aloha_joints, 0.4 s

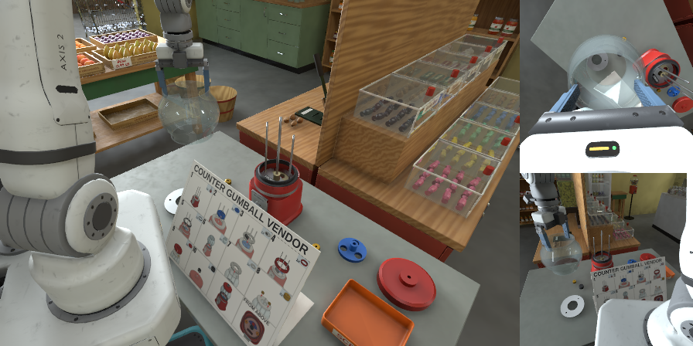R joints -56 16 107 0 57 -17, 323 399 408, -1 0 -100, 96 -28 -1, 102. Torso joints 599. Base. Camera 191 -361 722, 34 70 -63, 91 -42 2
[-0.985, 0.282, 1.870, 0.009, 0.992, -0.303, 0.93, 0.599, 0.000, 0.000, 0.000]

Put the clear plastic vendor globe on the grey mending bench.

[-1.136, 0.386, 1.928, 0.004, 0.828, -0.199, 1.00, 0.599, 0.000, 0.000, 0.000]
